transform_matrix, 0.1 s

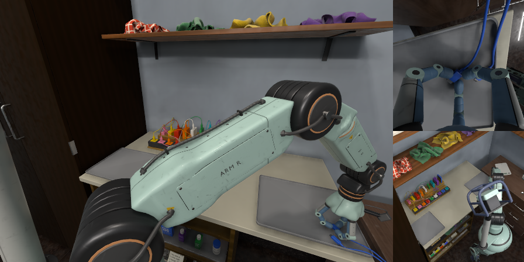R 413 -457 6, -1 1 -100, -75 67 1, 17, tips 0 -19 133, 14 8 132, -11 7 131. Base. Camera -150 -185 551, 85 35 -40, 38 -93 0
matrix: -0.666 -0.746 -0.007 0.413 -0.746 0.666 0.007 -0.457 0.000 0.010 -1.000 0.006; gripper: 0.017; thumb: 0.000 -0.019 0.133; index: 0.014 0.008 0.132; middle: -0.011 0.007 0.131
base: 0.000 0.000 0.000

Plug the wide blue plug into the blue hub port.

gripper: 0.018; thumb: 0.000 -0.021 0.133; index: 0.016 0.009 0.132; middle: -0.012 0.008 0.131
